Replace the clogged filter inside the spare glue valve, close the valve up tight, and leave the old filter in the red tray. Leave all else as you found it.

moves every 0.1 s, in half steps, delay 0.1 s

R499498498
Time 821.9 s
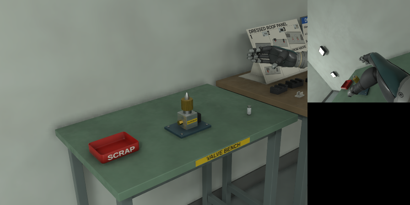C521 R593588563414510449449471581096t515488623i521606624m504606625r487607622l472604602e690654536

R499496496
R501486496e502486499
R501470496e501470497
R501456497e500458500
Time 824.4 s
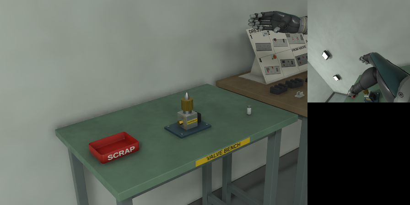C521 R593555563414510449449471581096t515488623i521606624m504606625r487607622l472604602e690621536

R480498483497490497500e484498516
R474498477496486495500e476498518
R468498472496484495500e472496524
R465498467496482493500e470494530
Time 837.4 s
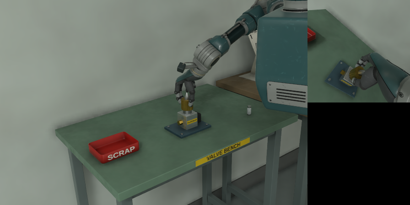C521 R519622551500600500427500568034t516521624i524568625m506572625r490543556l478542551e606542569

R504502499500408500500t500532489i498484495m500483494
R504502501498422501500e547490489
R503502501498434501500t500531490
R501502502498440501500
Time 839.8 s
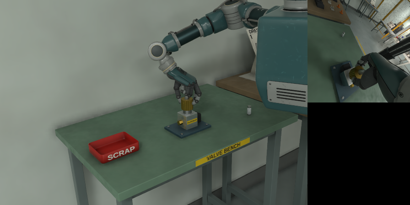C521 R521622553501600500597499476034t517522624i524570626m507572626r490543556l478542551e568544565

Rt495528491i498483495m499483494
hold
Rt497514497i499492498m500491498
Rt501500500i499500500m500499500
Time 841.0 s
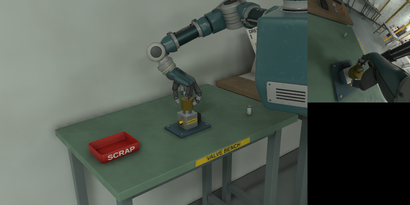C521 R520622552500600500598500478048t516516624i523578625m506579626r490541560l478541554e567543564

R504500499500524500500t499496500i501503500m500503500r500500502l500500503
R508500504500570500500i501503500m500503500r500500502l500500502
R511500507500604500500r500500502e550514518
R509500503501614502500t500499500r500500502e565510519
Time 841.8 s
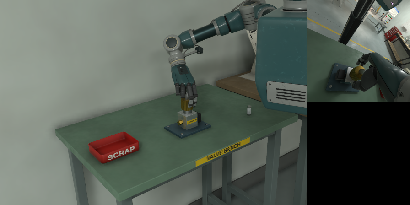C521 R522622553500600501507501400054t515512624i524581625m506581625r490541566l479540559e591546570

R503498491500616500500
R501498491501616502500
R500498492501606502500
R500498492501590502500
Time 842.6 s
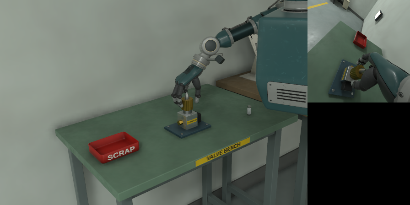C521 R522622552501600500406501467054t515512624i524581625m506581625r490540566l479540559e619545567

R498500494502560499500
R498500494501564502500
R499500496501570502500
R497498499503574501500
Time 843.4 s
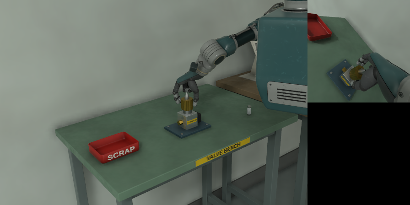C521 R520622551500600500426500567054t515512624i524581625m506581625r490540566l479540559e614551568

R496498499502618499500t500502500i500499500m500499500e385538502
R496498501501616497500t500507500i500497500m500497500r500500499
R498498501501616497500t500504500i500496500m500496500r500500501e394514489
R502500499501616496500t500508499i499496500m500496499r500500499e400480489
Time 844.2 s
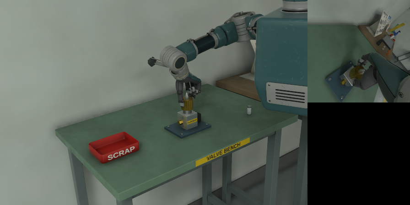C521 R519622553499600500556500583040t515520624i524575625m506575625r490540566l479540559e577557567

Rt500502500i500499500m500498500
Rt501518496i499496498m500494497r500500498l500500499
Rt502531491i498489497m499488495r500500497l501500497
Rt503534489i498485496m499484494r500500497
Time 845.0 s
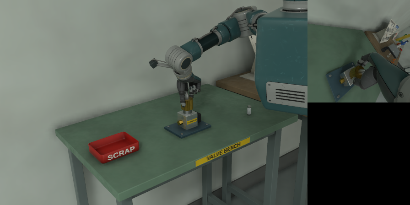C521 R519622552500600500529500596035t516522624i524571625m505574626r490540562l480539555e579553567

R504500492500382500500t500528491i498487497m501485495r500500497l500500498
R505500494498382501500t500531489i498485496m501483494l500501498
R505500494498384501500t500532489i498484496r500501498l500501498
R506500494500390500500e612486490
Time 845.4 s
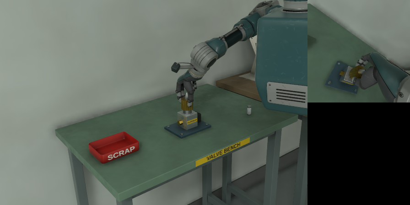C521 R520622551500600500439500579035t516523624i524571625m506574625r491540558l479540552e606549569

R507500496500396500500r499501499l500501499e592486486
R505502496498410501500m499481493r499501499e570490489
R505502496498424501500
R506502498498432501500
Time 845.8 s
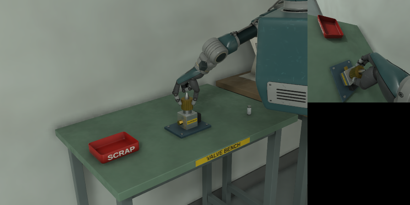C521 R520622551500600501404500530034t515523624i524571625m506574625r490541557l478541551e618546568

R506502498498436501500t503531489r500501499l500501499
R506502498497438499500
R504500499497438499500
R504500499498440501500
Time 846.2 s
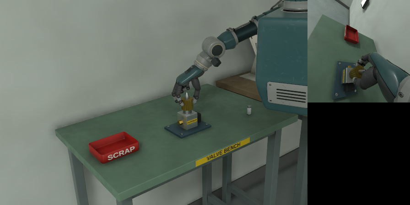C521 R521622551500600500403500477034t515523624i524571625m505574625r490542556l478542551e621545567

R504500499498436501500
R504500499500430500500
R504500499500424500500
R502500499499414498500
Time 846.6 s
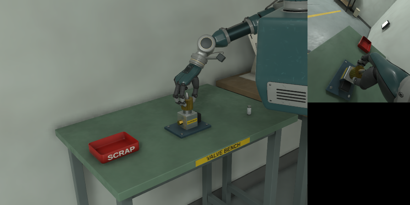C521 R522622552500600501421500439034t515523624i524571625m505574625r490542556l478542550e617546568

R503498501499398498500
R501498502500386500500t502528491i498486496m501483494r500501499e394492510
R501498502501382502500t502527492i498487497m501484495
R498498501500380500500t501523493i498489497m501486495e389494495
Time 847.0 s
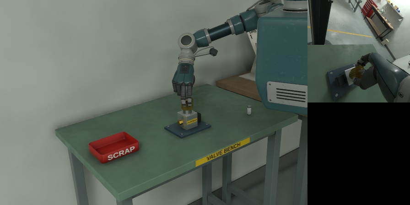C521 R522622553500600500495500400034t515523624i524571625m506574625r490543555l478542550e595546570

R498498501500382500500t502527492i498487497m500484495
R498498501502382499500t502531489i498486496m500483494e402494483
R497498499502382499500t503533489i498485496m500482494
R496498499502380499500e426486479
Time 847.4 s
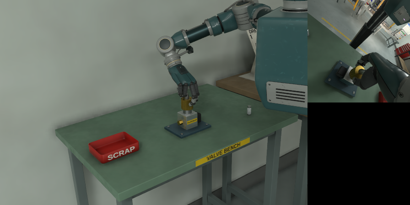C521 R521622553499600500565500424034t515522624i524570625m506574625r490543555l478542550e580546568

R497498497502382499500
R497498497502408499500i497485496
R499498498502452499500
hold
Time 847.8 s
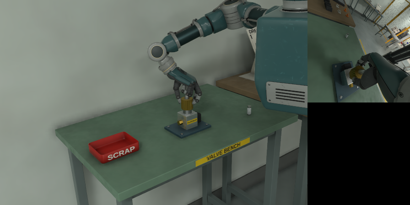C521 R520622553500600499599500487034t516522624i524570625m506573625r490543555l478542550e568543564

hold
Rt501525492i498489497m500487495
Rt500509498i499496499m500495499
Rt500499500i500501500m500501500
Rt500499500i500501500m500501500
Rt500499500i500502500m500502500
Rt500499500i500502500m500502500
Rt500495500i500505500m500504500r500499502l500499501
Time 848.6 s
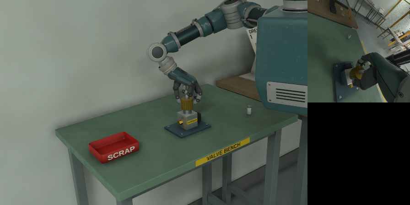C521 R520622554500600500599500489040t515519624i524573625m506576626r490543555l478542550e568543564

Rr500497503l501497503
Rt500497500m500501500r500499505l500499504
Rm500498500r500499504l501499506
R501500496500508500500t500498500i499503500m500501500r500500506
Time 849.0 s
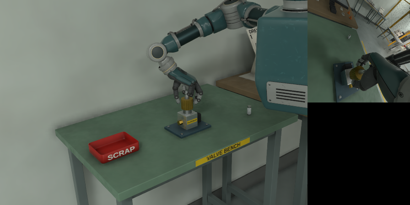C521 R520622554500600500599500489048t515515624i524577625m506578626r490541560l478540555e568543564

R503500495500548500500t500497500i499504500m500503500l500500503e509504503
R505500496500592500500r500500504l500500502
R506498498500614500500
R506498498500618500500e565512519
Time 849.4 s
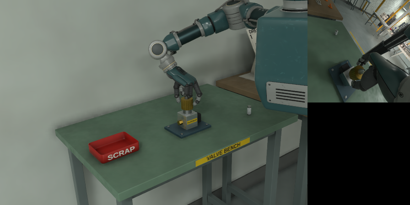C521 R521622553500600500579500438053t515513624i523581625m506581626r490540566l478540559e574545566

R505498496501618502500l500499501
R504498492501618502500e591504517
R504500492500620500500
R502498493500620500500e607498506
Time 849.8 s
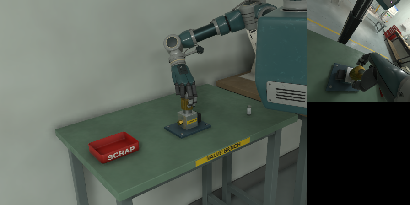C521 R522622553500600501515501401054t515512624i523581625m506581626r490540566l478539559e587546569

R502498493501620502500
R501498491501616502500
R501498491499602503500
R498498492501586502500
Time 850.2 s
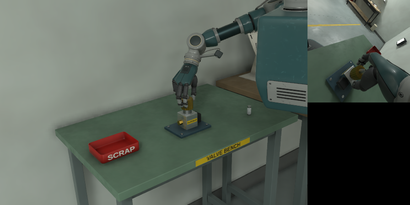C521 R522622552501600500436501423054t515512624i523581625m506581626r490540566l478539559e608546569

R498500494503578501500
R498500494501572502500
R498498494501566502500
R498498494500562500500
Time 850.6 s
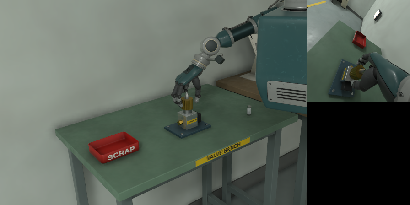C521 R522622552500600500405500469054t515512624i523581625m506581626r490540566l478539559e619545567

R498498494500564500500
R499500496500568500500
R497500497502570499500
R495498497503572501500
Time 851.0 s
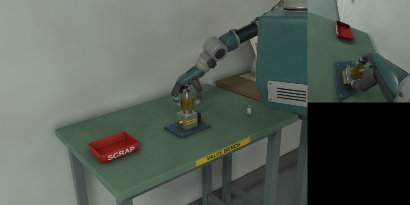C521 R521622551501600500402501521054t515512624i523581625m506581626r490540566l478539559e620546567

R496498499503586501500
R496498499502602499500e447576506
R496498499502614499500
R500500500500628500500t500501500i500499500m500499500
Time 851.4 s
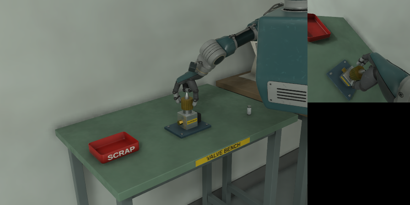C521 R520622551500600500438500578054t515512624i523581625m506581626r490540566l478539559e609556568

R496498499502626499500t500504500i500498500m500498499e382546499
R496498501501618497500t500501500i500499500m500499500e386528492
R500498500501618497500t500502500i500499500m500499500e392498490
R502498499501616497500t500510499i500495500m500495499r500500498l501501499e403466491
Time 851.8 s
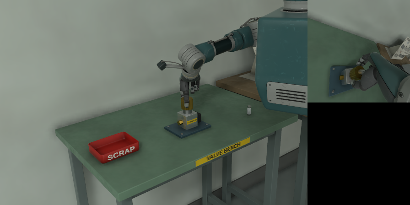C521 R519622552499600499511501599050t515514624i523580625m506580625r490540566l478539559e591563568

R502496499501584497500t500503500i500497500m500497500r500500501l501500500e431458493
R502496499501540496500t500506500i500493500m500493500r500500501
Ri500490500m500501500
Rt500499500i500495500
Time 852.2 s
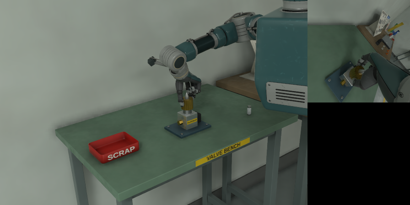C521 R520622553500600500557500582039t516520624i523573625m506575625r490540566l479539560e577557566

Rt500504500i500499500m500497500
Rt501519496i499494498m500489498r500500498l500501498
Rt502531491i499487497m500484496r500500497l500500497
R501500496500498500500t502535488i498483495m500484494r500500497
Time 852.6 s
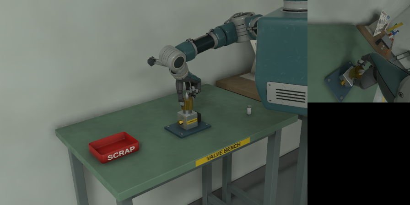C521 R519622553500600500557500582036t516522624i524572625m506574625r490540564l479539558e577557566

R501498496500466500500t501530490i498484496m500484495r500500497l501500497e515472508
R501500496498420501500t501525493i498487497m500486496r500500497e542458514
R503500495498390501500r500500497l501501498
R504500492498382501500r500500497l500500498
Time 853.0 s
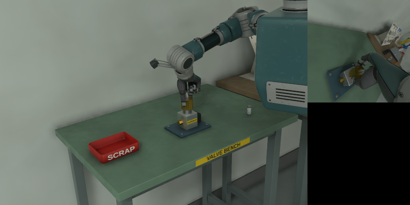C521 R519622552500600500512500599035t516522624i524571625m506573625r490540561l479540555e584551569

R504500492500382500500t501529491i498486497m499485496l500500498
R504502492500382500500t501533489i498484496m499483495r500501497l500500498
R506502494498386501500t501535487i498483495m499482494l500501498
R506502494498390501500
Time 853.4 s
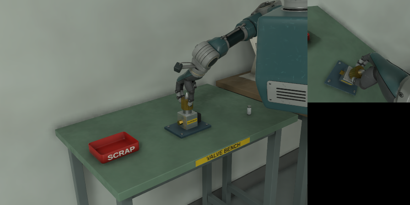C521 R520621551501600500440500580035t517523624i524571625m505573625r491541558l479540552e601549570

R507502496499402503500t501534488r499501499l500501499
R507502496498418501500m501482494l500501499
R507502496498428501500e534486494
R505502496497432499500t501533488r500501499
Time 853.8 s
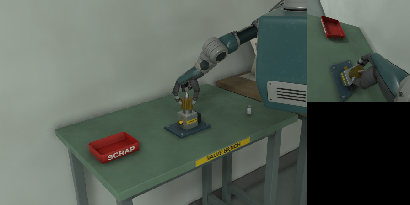C521 R521621551501600501403500525034t516523624i524571625m506574625r490542557l478541551e619548567

R506502498497434499500
R506502498498436501500
R506502498498438501500
R506502498497438499500
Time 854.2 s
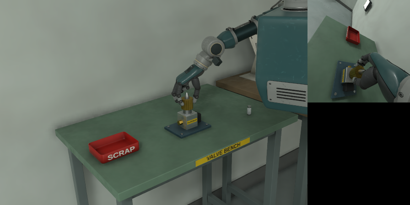C521 R521621551500600501403500478034t515523624i525571625m506574625r490542556l478541551e621545567

R504502499497432499500
R504500499497426499500
R504500499497420499500
R502500499497406499500e423500514
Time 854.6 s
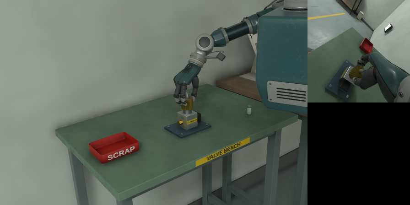C521 R522621552500600501426500433034t514523624i525571625m506574625r490542556l478541551e616546568

R503500501499390498500
R501498502500382500500t505533488r500501500e391500507
R500498500500382500500
R498498501499382498500e391500492
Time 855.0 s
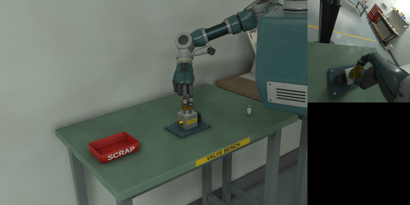C521 R522622553499600500496500400034t515523624i525570625m506574625r490543556l478541551e598546570

R498500501499382498500
R497498499501382497500e409496483
R497498499502382499500
R497500499502382499500e435484481
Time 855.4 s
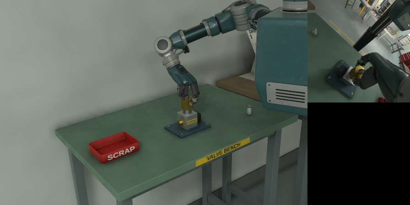C521 R521622553500600500573500432034t516523624i525570625m506574625r490543556l478541551e578546567

R497500497502390499500
R499498496501430497500
R499500498499474498500
R501500497500496500500
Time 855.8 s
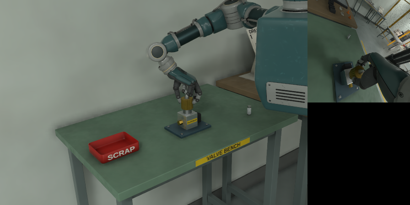C521 R520621553500600500599500489034t517523624i525570625m506573625r490543556l478541551e568543564

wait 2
Rt501526492i497487497m500486496
Rt500509498i499496499m500495499
Rt500499500i500501500m500501500
Rt500499500
Rt500499500i500502500m500502500
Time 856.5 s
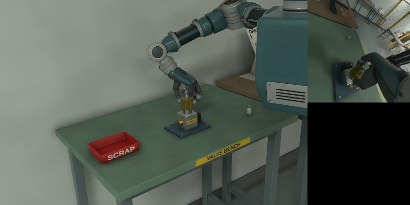C521 R520622554500600500599500489040t516519624i525573625m506576625r490543556l478541551e568543564

Rt500499500i500502500m500502500
Rt500495500i500505500m500505500r500499501l500499501
Rt500495500i500505500r500500503l501497503
Rt499497500i499503500m500501500r500499504l500498505
Rt499500500m500498500
R501498497500508500500t499498500i499503500m500501500r500497504l500500502
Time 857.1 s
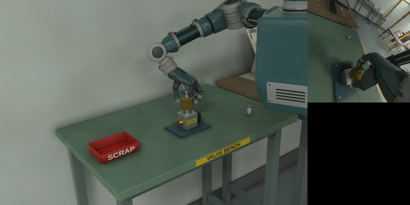C521 R520622553500600500599500489048t516515624i524577625m506580625r490542559l479539554e568543564

R501498497500548500500t500497500i500504500m500503500r500498504l500501503
R504498499500592500500t500497500m500503500
R506500498500614500500r500500502l500500503e547512517
R507500496500618500500r500500502
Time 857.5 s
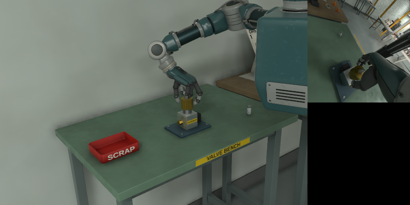C521 R521622553500600500590500457053t515513624i524581625m506581625r490540564l478540558e571546566

R505498494501618502500l501500501e579502519
R504498492501618502500l501500501
R504496492500618500500
R504498492500618500500e607500506
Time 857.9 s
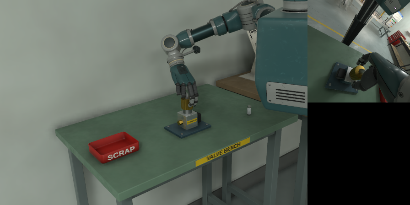C521 R522622553500600501526501403054t515512624i524581625m506581625r490540566l479539559e587546569

R501498491501618502500
R500498492501616502500
R500498492501602502500
R498498492501586502500
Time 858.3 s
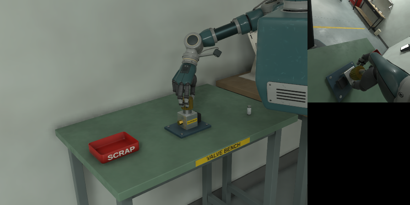C521 R522622552501600500436501423054t515512624i524581625m506581625r490540566l479539560e613546569

R498500494501578502500
R498500494500572500500
R498498494500566500500
R498498494502562499500
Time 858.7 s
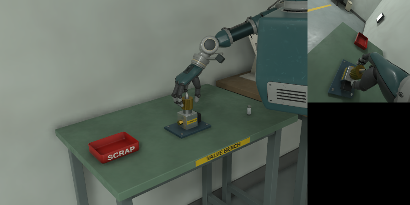C521 R522622552501600500405501468054t515512624i524581625m506581625r490540566l479539560e621546567

R498498494502564499500
R498498494503568501500
R497498497501570502500
R496498499501572502500
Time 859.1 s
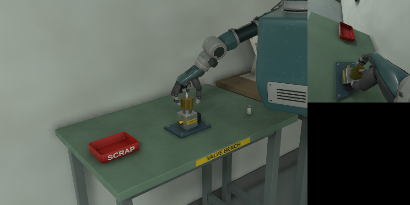C521 R521621551501600500401501515054t515512624i524581625m506581625r490540566l479539560e621547567

R496500499502586499500
R495500497502602499500e444570507
R495498497502614499500
R500500500500628500500t500501500i500499500m500499500e392562505
